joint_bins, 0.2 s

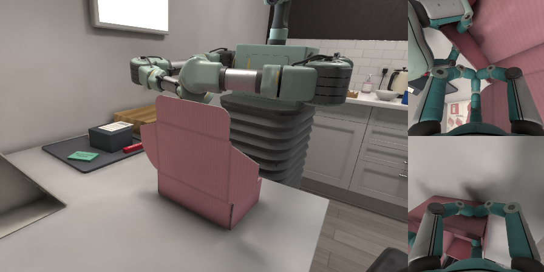R joints 85 28 -100 121 -147 92 101, 463 -61 28, 31 11 -94, -83 52 -21, 6, tips 0 -11 129, 7 1 127, -13 8 132. L joints 90 13 -91 83 -112 88 129, 534 -48 93, 2 -27 -96, 10 96 -27, 3, tips 0 9 132, 8 -5 133, -8 -5 132. Torso joints 327. Base. Camera 978 379 381, -76 -56 -34, -61 79 5

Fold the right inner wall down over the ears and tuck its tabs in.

128 128 128 128 128 128 128 0 128 128 128 128 128 128 128 128 128 128 127 128 127 128 128 129 5 128 128 128 128 128 128 128 128 128 128 128 128 128
